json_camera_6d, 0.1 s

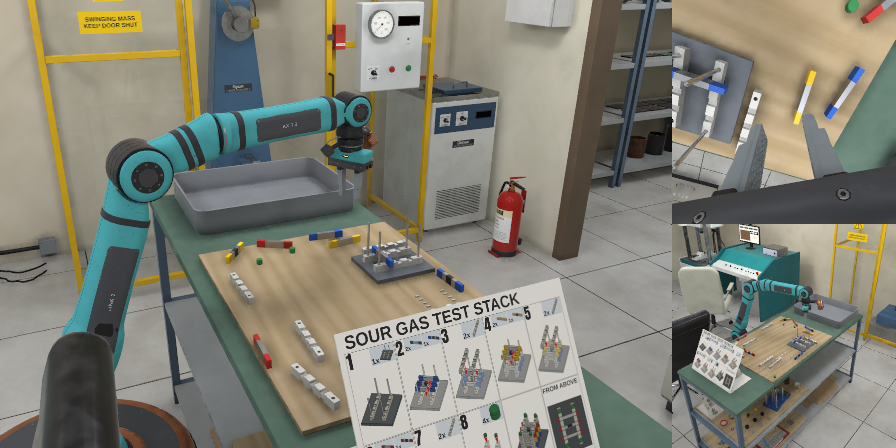R 36 -84 1665, -1 92 39, -85 -21 48, 34. Base. Camera 758, 1 -92 -39
{"arm": {"position": [0.036, -0.084, 1.665], "rotation": [-0.528, 0.324, -0.785, -0.849, -0.211, 0.484], "gripper": 0.034}, "base": [0.000, 0.000, 0.000]}

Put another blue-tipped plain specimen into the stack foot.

{"arm": {"position": [0.017, -0.088, 1.690], "rotation": [-0.705, 0.274, -0.654, -0.709, -0.282, 0.647], "gripper": 0.034}, "base": [0.000, 0.000, 0.000]}
